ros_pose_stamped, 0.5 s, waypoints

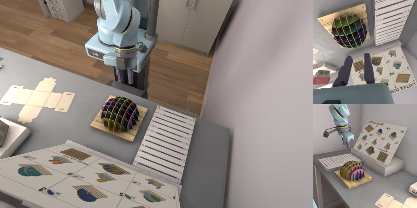R 427 272 1011, 28 20 -94, -3 98 20, 30. Camera 779 448 1447, -56 -10 -82, -33 94 11
pose: {position: {x: 0.4271, y: 0.2722, z: 1.0111}, orientation: {x: 0.001, y: 0.985, z: 0.104, w: 0.141}}
gripper: {position: 0.0300}

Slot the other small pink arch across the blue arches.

pose: {position: {x: 0.4258, y: 0.2716, z: 1.0111}, orientation: {x: 0.002, y: 0.985, z: 0.103, w: 0.140}}
